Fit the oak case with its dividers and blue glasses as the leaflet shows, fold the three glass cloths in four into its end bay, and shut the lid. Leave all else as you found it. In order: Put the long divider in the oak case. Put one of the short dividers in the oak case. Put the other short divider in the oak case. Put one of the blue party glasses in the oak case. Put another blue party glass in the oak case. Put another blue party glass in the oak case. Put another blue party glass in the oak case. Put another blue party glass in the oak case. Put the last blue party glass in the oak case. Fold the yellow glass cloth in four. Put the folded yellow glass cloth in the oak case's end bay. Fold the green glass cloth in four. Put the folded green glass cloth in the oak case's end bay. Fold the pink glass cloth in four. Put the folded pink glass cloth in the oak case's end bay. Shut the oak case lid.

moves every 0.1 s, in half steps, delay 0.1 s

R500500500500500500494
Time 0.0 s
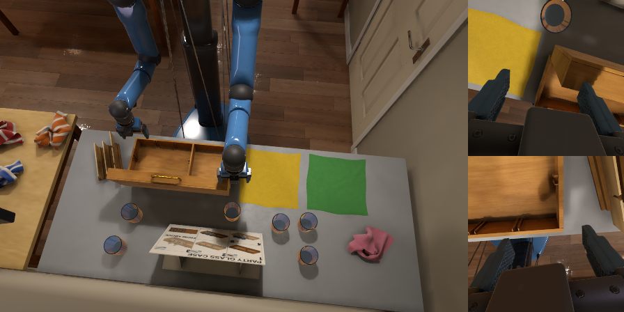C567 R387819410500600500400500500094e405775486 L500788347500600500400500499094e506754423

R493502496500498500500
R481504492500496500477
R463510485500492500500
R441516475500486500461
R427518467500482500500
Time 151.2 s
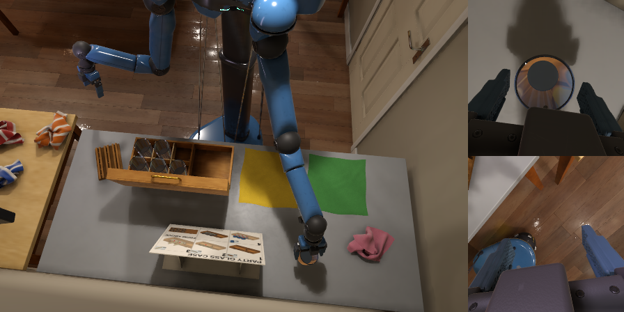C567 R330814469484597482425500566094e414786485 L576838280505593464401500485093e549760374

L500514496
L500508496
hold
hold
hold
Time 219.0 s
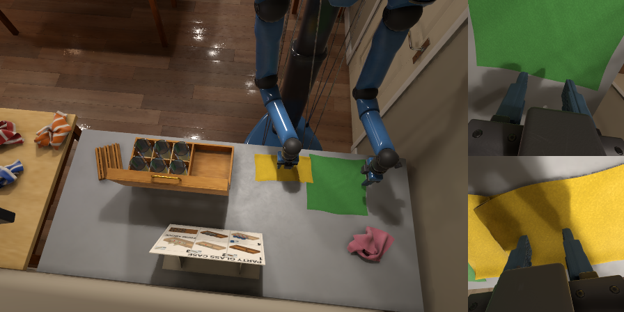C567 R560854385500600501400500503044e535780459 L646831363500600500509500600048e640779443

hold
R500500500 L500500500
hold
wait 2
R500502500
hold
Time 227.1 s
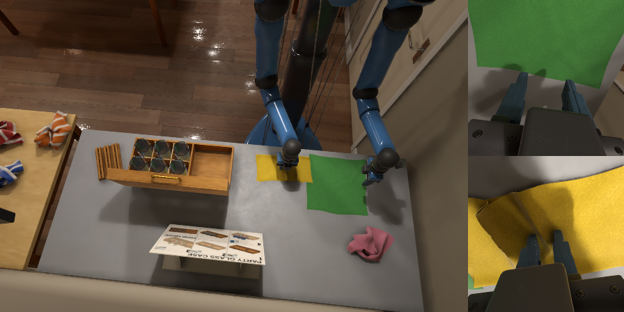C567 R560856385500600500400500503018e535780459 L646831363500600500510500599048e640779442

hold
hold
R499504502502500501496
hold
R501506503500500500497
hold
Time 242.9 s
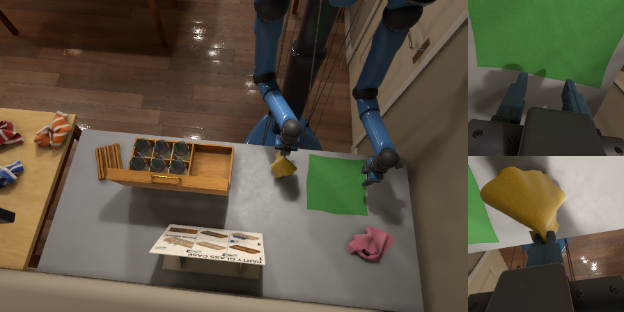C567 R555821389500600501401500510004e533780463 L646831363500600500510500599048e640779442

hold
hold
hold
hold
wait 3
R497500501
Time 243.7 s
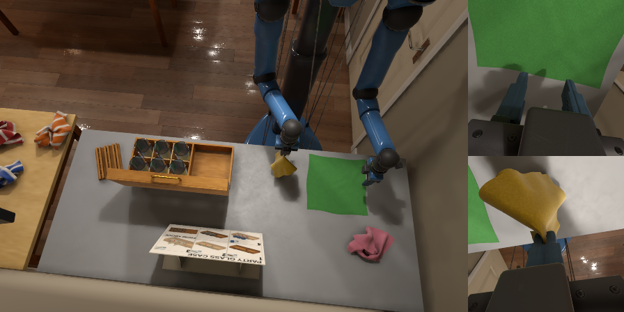C567 R555821389500600501401500510004e533780463 L646831363500600500510500599048e640779442

R493500501
R490498501
R486498501
R483498502
R478498502
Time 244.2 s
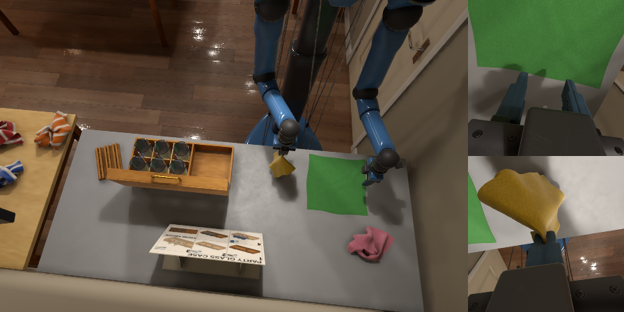C567 R552820390500600501401500510004e532780465 L646831363500600500510500599048e640779442

R477498501
R474498502
R471498503
R466498504
R461498504
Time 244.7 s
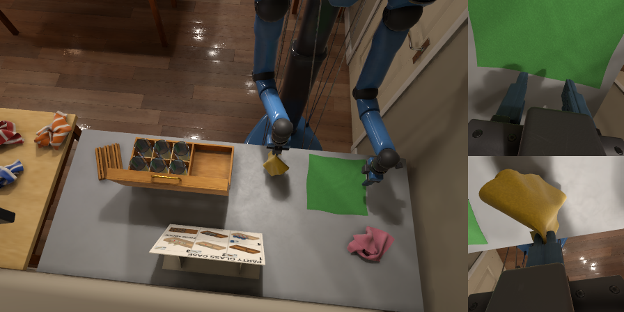C567 R544820390500600501401500510004e532781466 L646831363500600500510500599048e640779442

R460498503
R460496503
R460496503
R458498502
R458498502
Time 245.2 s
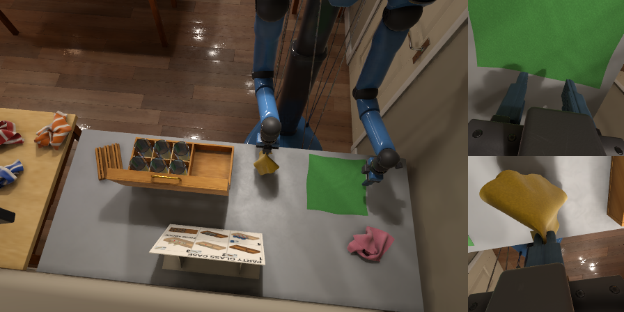C567 R533819391500600501401500510004e531781468 L646831363500600500510500599048e640779442

R460498503
R460498503
R460498503
R458496502
R458496502
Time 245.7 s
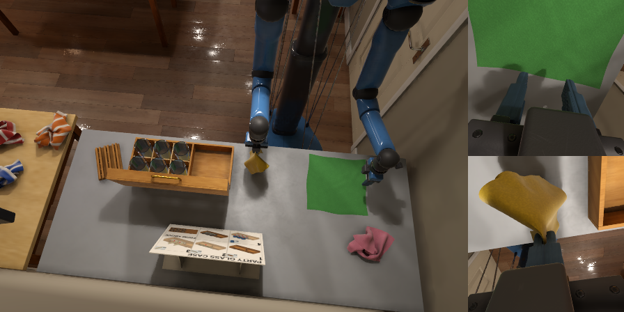C567 R521819392500600501401500510004e531781468 L646831363500600500510500599048e640779442

R460498503
R459498505
R457496504
R460496503
R460500503
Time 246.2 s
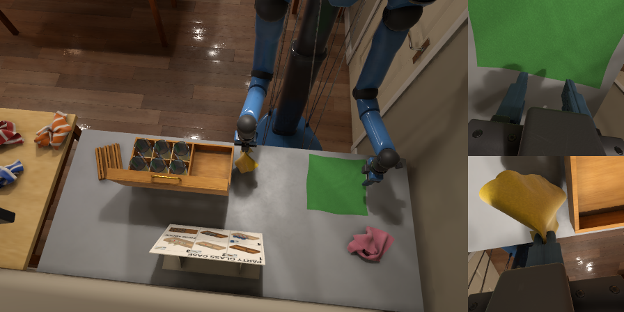C567 R510818393500600501401500510004e531781467 L646831363500600500510500599048e640779442

R460502503
R460504503
R460504503
R459506505
R459506505
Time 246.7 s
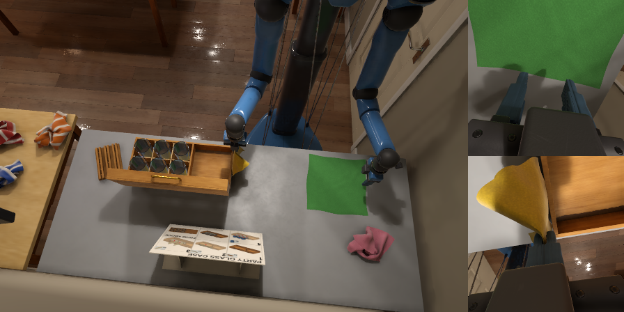C567 R498819394500600501401500510004e529780465 L646831363500600500510500599048e640779442

R460506503
R460506503
R461510504
R462514502
R464518503
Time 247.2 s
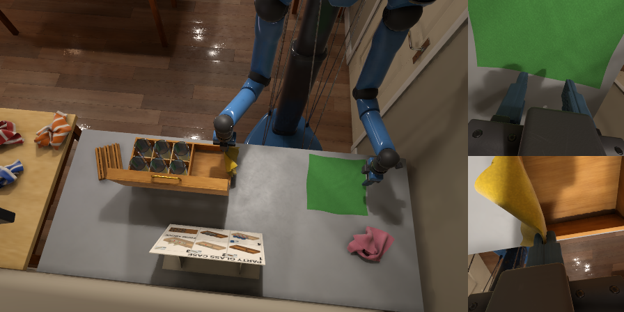C567 R488822395500600501401500510004e527780462 L646831363500600500510500599048e640779442

R464520503
R464522503
R466522504
R466522504
R466522504
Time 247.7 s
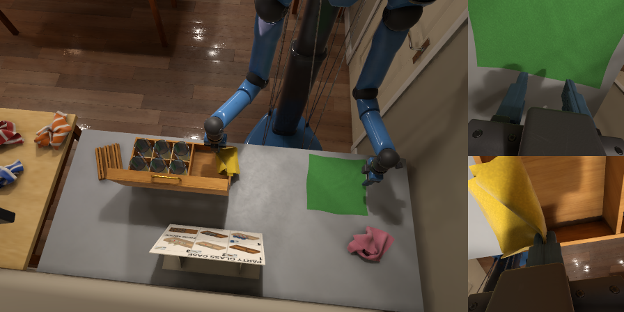C567 R478828396500600501401500510004e524780460 L646831363500600500510500599048e640779442

R467522503
R469524504
R469526504
R469526504
R471528503
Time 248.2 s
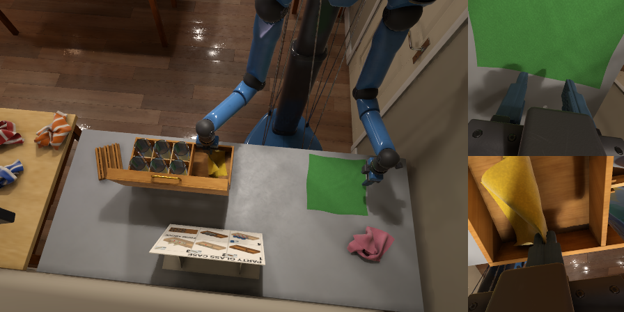C567 R469836397500600501401500510004e521779457 L646831363500600500510500599048e640779442

R474530502
R476530503
R478530502
R481528501
R483524502497500501500
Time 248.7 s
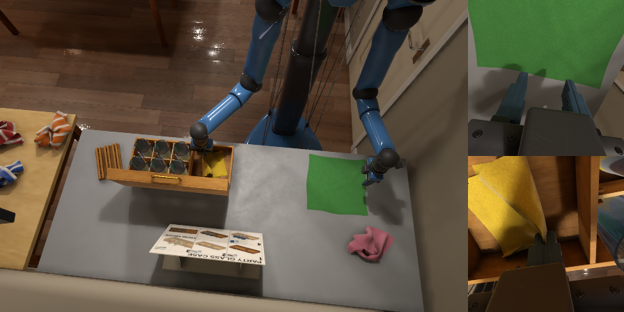C567 R462844398500600501401500510004e517778455 L646831363500600500510500599048e640779442

R487524502
R492522502500500500500
R495518502
R496516500
R496514500
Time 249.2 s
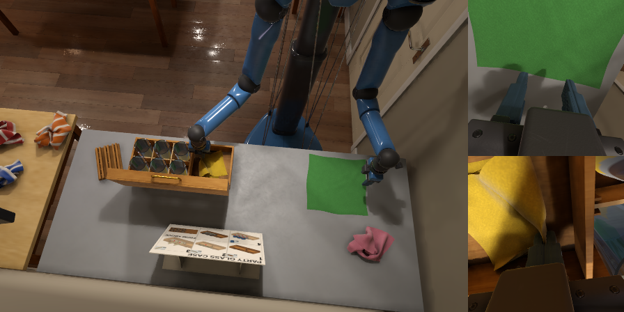C567 R460850398500600500401500510004e516778454 L646831363500600500510500599048e640779442

R496510500
R497506501
hold
hold
R500504500
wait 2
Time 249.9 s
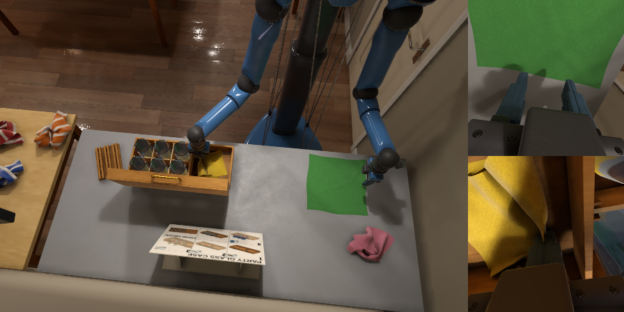C567 R459851398500600500401500510004e515778453 L646831363500600500510500599048e640779442

hold
R500500500
hold
hold
hold
R500500500
hold
hold
hold
R500500500500500500520
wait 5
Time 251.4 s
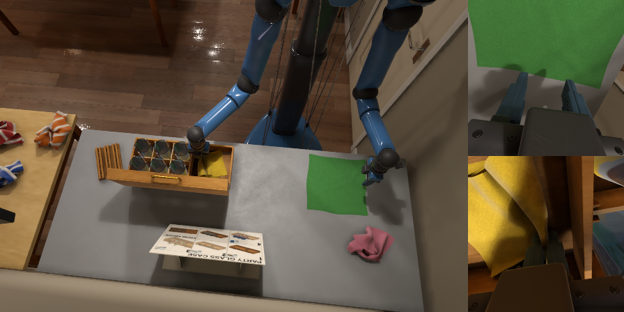C567 R459851398500600500401500510023e515778453 L646831363500600500510500599048e640779442

hold
hold
hold
R501496503
R503492504
R504482502
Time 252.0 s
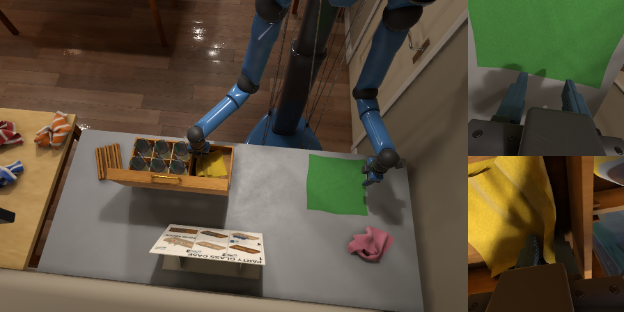C567 R459851398500600500401500510024e515778453 L646831363500600500510500599048e640779442

R504470500
R504458500
R507448499
R510436499
R514432496501500498503
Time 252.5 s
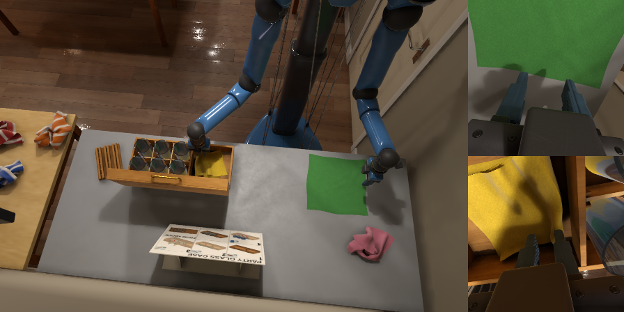C567 R461840398500600500401500510024e517778455 L646831363500600500510500599048e640779442

R523438494501498498500
R535450494500496500500
R552470492500492500500
R567486490500490500500
R575494488500488500500
